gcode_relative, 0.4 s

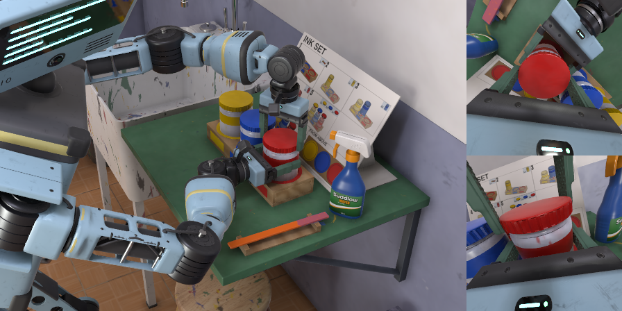R 653 97 947, 96 28 -1, 28 -96 -2, 88. L 641 93 998, -1 0 -100, -69 72 1, 92. Base. Camera 247 -1121 1854, 18 79 -58, 98 -22 0

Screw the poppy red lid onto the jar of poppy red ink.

T1 G91 G1 X0.0 Y0.0 Z0.0 A0.0 B0.0 C0.0 S77.7
T2 G91 G1 X-0.6 Y-0.5 Z-0.3 A-0.3 B0.3 C-43.6 S82.9
